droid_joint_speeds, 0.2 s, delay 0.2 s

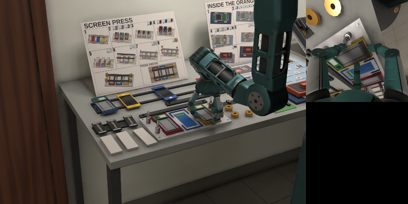R joints 28 -12 115 -37 -89 -114, 265 -176 888, -2 1 -100, 15 99 1, 63, tips 0 -41 152, 33 19 152, -35 20 152. Torso joints 802. Base. Camera -89 1045 1596, 38 -80 -46, -90 -43 1

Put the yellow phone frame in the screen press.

[0.00, 0.00, 0.00, 0.00, 0.00, 0.00, 0.56, 0.000, -0.020, 0.005, 0.020, 0.010, 0.005, -0.026, 0.021, 0.005, 0.000, 0.000, 0.000, 0.00]
